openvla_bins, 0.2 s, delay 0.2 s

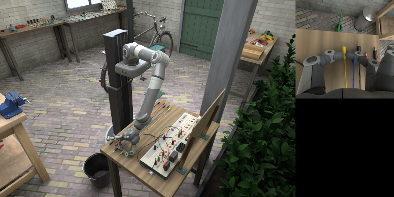R -168 352 1263, -51 83 23, -73 -56 39, 5, tips 0 -17 157, 30 123 159, 0 12 160, -30 123 159. Base. Camera 1039, 1 -81 -59

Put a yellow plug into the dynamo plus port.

130 119 125 128 128 128 0 128 127 129 128 123 131 128 129 130 128 123 131 128 128 128
